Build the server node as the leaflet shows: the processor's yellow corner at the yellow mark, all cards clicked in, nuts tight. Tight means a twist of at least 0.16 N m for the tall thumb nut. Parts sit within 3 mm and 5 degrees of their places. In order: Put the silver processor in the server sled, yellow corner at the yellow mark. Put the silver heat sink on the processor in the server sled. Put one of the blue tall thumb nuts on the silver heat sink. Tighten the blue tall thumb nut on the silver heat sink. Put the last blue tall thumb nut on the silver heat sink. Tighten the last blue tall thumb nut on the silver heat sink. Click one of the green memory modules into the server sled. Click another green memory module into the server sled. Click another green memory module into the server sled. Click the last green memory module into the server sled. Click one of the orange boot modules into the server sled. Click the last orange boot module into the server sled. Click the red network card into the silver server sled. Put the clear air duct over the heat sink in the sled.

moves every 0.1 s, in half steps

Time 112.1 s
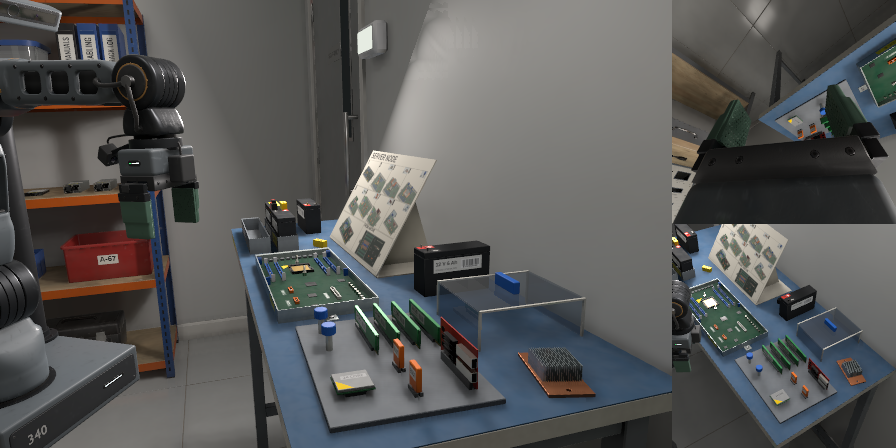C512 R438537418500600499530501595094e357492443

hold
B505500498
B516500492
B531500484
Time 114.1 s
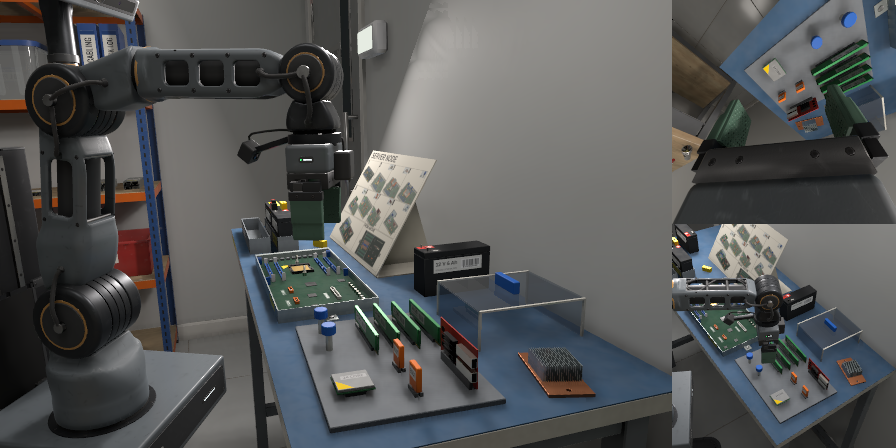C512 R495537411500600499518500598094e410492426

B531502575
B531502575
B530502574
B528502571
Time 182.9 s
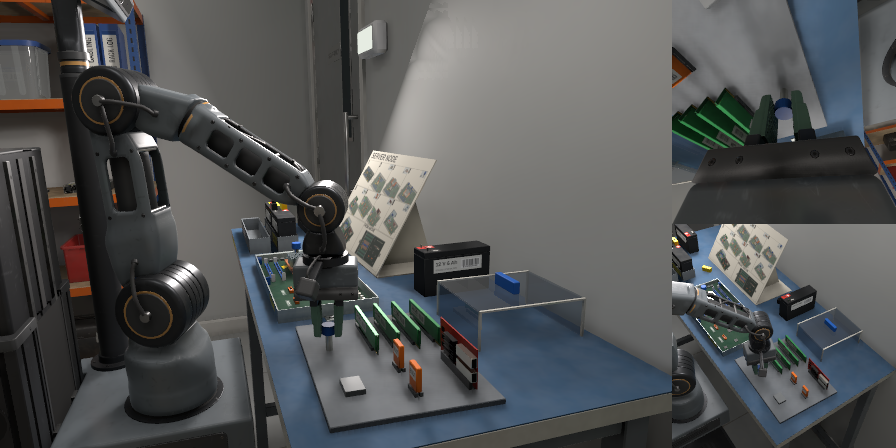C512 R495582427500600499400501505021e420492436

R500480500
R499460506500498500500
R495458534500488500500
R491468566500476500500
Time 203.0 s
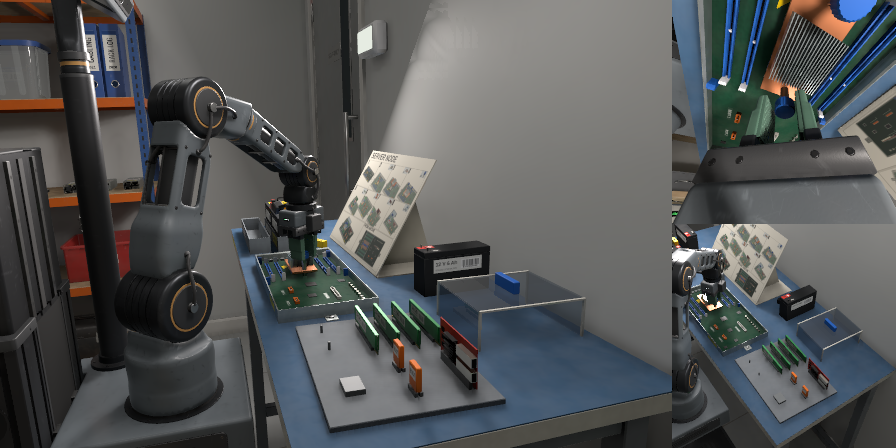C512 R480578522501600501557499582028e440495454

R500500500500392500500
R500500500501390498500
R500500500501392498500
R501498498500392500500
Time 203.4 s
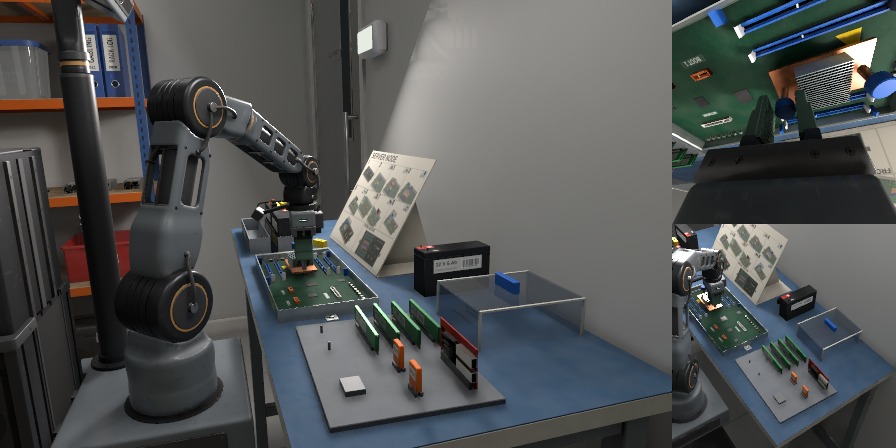C512 R480578522501600502476499597028e440495454

R501498498498392499500
R500500500501392498500
R500500500501390498500
R500500500501392498500
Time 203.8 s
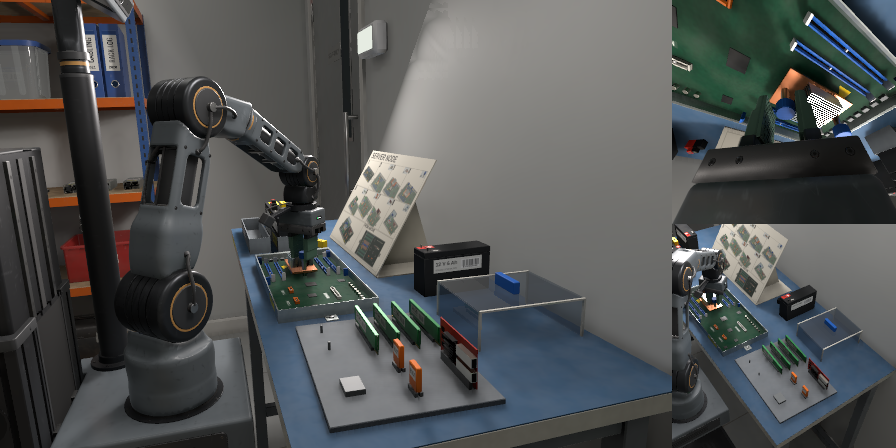C512 R480578521501600502412500548028e440495454

R500500500498392499500
R500500500498390499500
R500500500501392498500
R500500500501390498500
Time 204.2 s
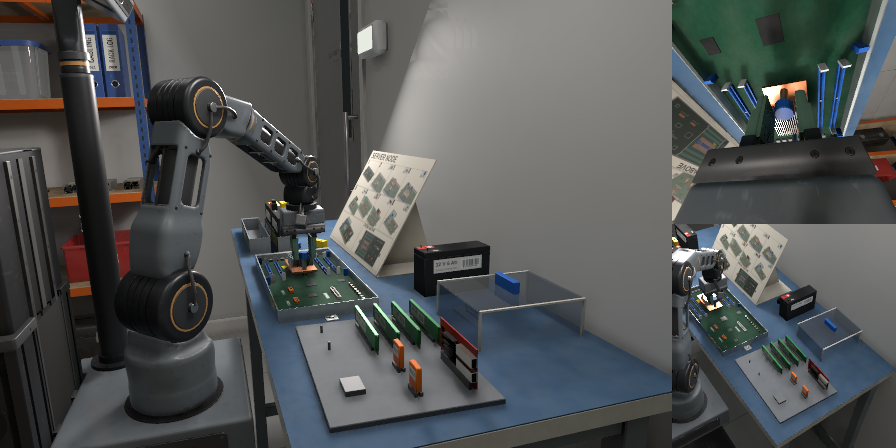C512 R480578521501600502406501467028e440495454

R500500500501390498500
R500500500500392500500
R500500500498390499500
R500500500499390497500
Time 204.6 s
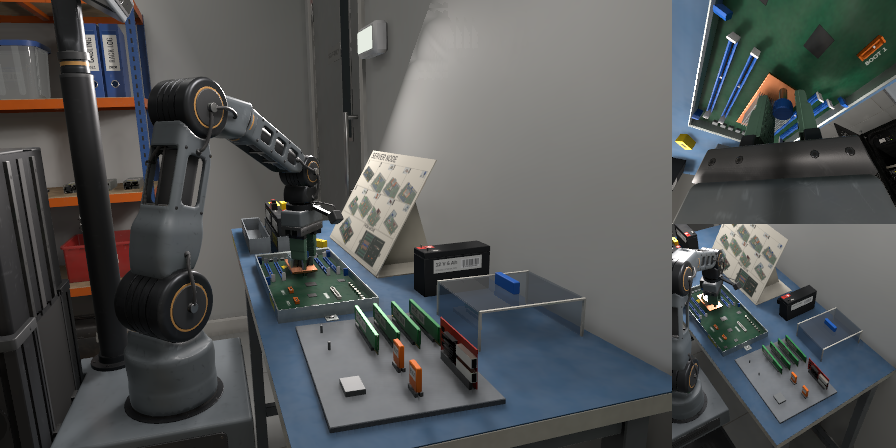C512 R480578522500600501452501412028e440495454

R500500500501390498500
R501500498501390498500
R500500500500392500500
R500500500500392500500
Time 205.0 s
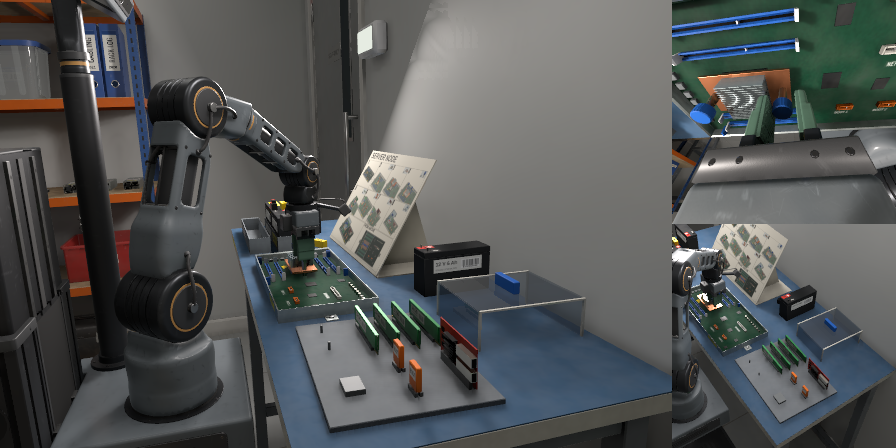C512 R480578522500600501543501410028e440495454

R500500500501398498484
R500500500501438498500
R500498500500486500500
R500500500499544502500
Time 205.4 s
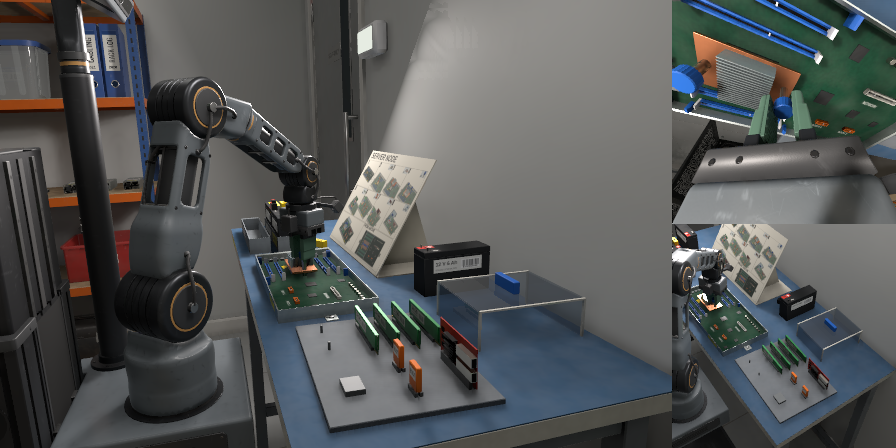C512 R480578522501600501569501427021e440495454

R503500499499588502500
R503500499499606502500
R504500497500612500500
R502500496502612501500
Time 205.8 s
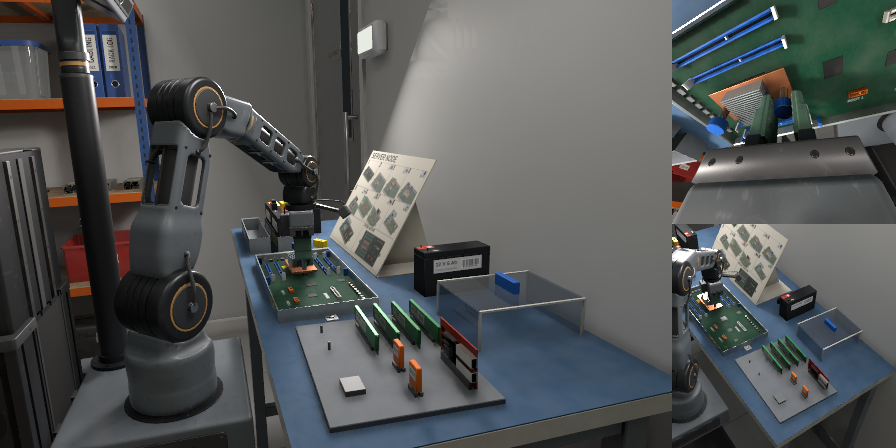C512 R480578522501600501507501400021e440495454

R502500496501612503500
R502500496501612503500
R502500496501614503500
R502498496499612502500
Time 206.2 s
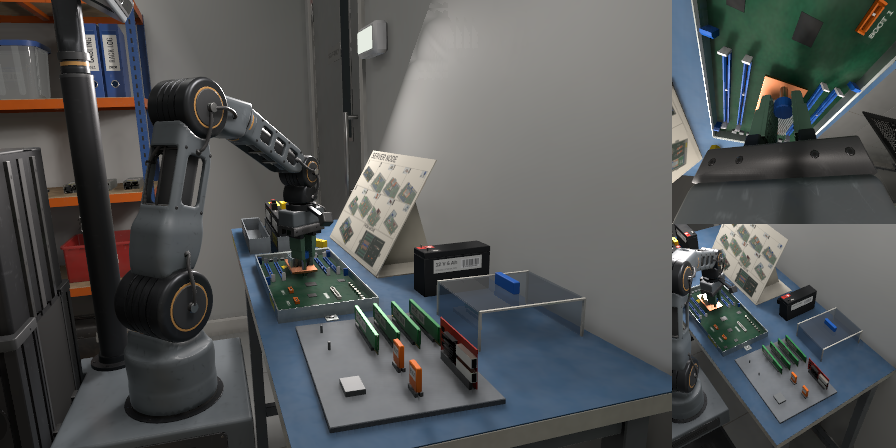C512 R480579522500600502424501435021e440495454

R503498495499610502500
R503498495499612502500
R501498494499612502500
R501498494499614502500
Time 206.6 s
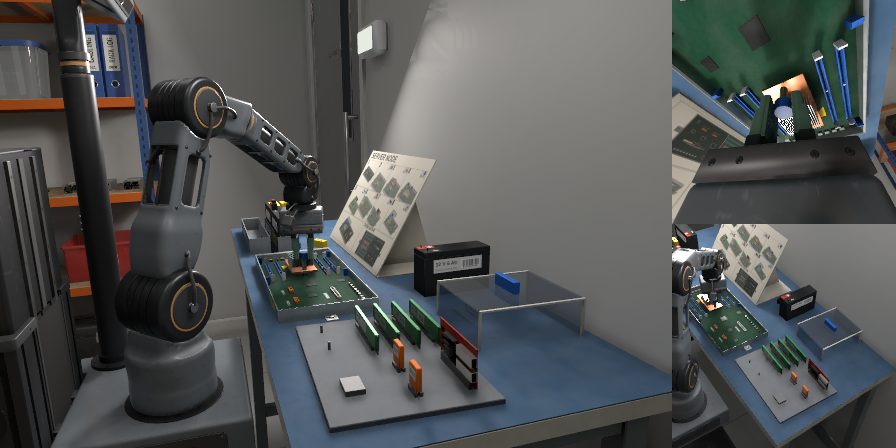C512 R480579522501600502401501514021e440495454

R501498494499612502500
R500498496501612503500
R500498496501612503500
R500498496501610503500
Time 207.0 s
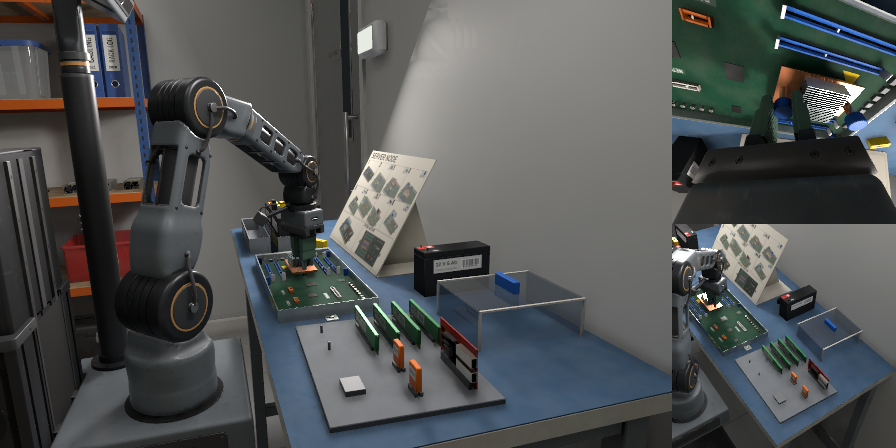C512 R480579522502600501443500582021e440495454

R500498496500612504500
R500498496500612504500
R500498496501614503500
R500498496501614503500
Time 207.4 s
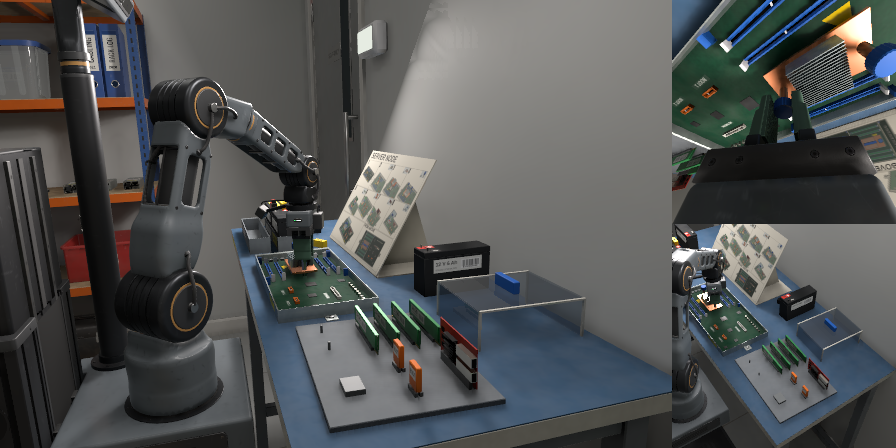C512 R480579522501600501523499597021e440495454

R499498497501614503500
R499498497502612501500
R499498497502612501500
R499498497502614501500
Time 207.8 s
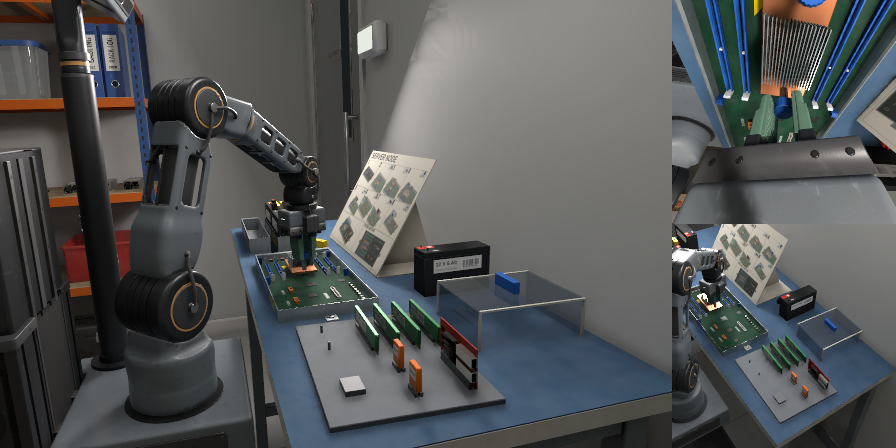C512 R480579522501600501588499548021e440495454

R501498498502614501500
R501498498501614503500
R501498498501604503510
R501498498502564501507
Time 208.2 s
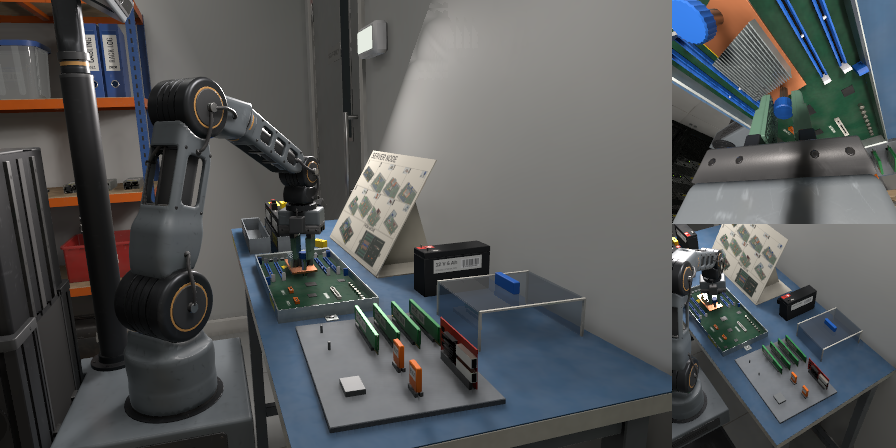C512 R480579522501600501597499474021e440495454

R501498498502524501500
hold
hold
hold
hold
